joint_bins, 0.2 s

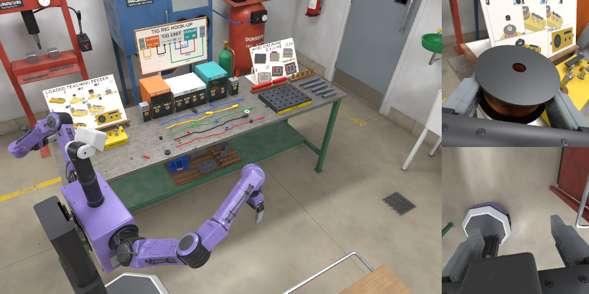R joints 143 53 52 76 69 132 147, 516 -401 1123, 0 0 -100, 0 -100 0, 94. L joints 166 47 -117 98 145 -110 86, 59 783 1009, 77 55 -31, 58 -81 1, 80. Torso joints 675. Base. Camera -111 -973 2197, 48 58 -65, 77 -64 0

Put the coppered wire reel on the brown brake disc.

128 128 128 128 128 128 128 255 126 127 130 130 128 129 127 189 128 128 128 128
